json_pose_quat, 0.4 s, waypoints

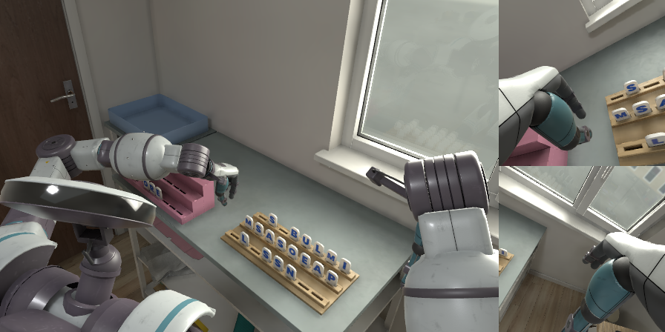R 379 -579 1248, 1 0 -100, 87 -50 1, 119, tips 21 -14 152, 30 130 154, 6 130 155. L 721 7 966, 10 0 -100, -99 13 -10, 7, tips 22 -39 153, 24 -78 155, 9 -54 93. Camera -183 -473 1738, 77 34 -53, 41 -91 1
{"right": {"position": [0.379, -0.579, 1.248], "rotation": [0.003, 0.866, 0.501, 0.002], "gripper": 0.119, "thumb": [0.021, -0.014, 0.152], "index": [0.030, 0.130, 0.154], "middle": [0.006, 0.130, 0.155]}, "left": {"position": [0.721, 0.007, 0.966], "rotation": [0.035, -0.660, 0.750, -0.034], "gripper": 0.007, "thumb": [0.022, -0.039, 0.153], "index": [0.024, -0.078, 0.155], "middle": [0.009, -0.054, 0.093]}}

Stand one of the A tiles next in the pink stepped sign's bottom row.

{"right": {"position": [0.379, -0.580, 1.247], "rotation": [0.002, 0.866, 0.501, 0.003]}, "left": {"position": [0.710, -0.154, 0.911], "rotation": [0.028, -0.648, 0.760, -0.032], "thumb": [0.022, -0.038, 0.153]}}
